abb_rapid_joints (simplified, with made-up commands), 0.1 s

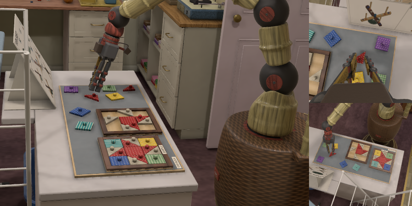R joints 33 16 39 72 22 44 -66, 641 -313 65, 30 11 -95, 32 -95 0, 26. Torso joints 181. Camera 698 1558 795, -15 -91 -39, -99 12 8
MoveAbsJ [33.1,15.6,38.9,71.9,21.6,43.7,-66.0], v10, fine, tool0;
g_MoveTo 26.1;
Set_torso [180.8];

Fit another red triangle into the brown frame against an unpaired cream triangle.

MoveAbsJ [33.1,15.8,39.1,72.0,21.7,43.3,-66.2], v10, fine, tool0;
